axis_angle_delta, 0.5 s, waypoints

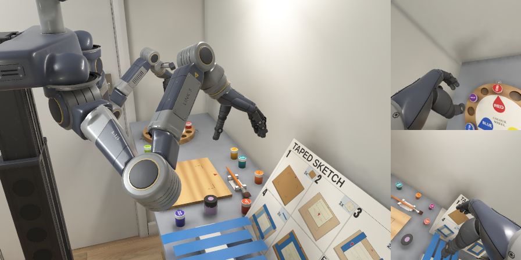R 476 -249 305, 0 -1 -100, 100 -1 0, 96, tips 15 -12 123, 21 106 124, 4 106 125, -13 107 122, -28 104 102. L 440 519 173, 0 0 -100, -77 -64 0, 43, tips 15 -18 125, 23 -76 126, 7 -75 126, -10 -40 66, -22 -39 60. Base. Camera 174 -981 673, 22 88 -41, 97 -26 -2

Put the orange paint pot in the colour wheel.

right position: -0.2 -0.7 -0.1; rotation: 0.69 -0.06 0.72 0.6
left position: -0.2 -0.7 0.5; rotation: 0.94 -0.33 -0.07 0.4; gripper: 4.3; thumb: 0.0 0.0 0.0; index: 0.0 0.0 0.0; ring: 0.0 -0.1 0.0; little: 0.0 0.0 -0.1
base: -1.8 -11.9 5.8
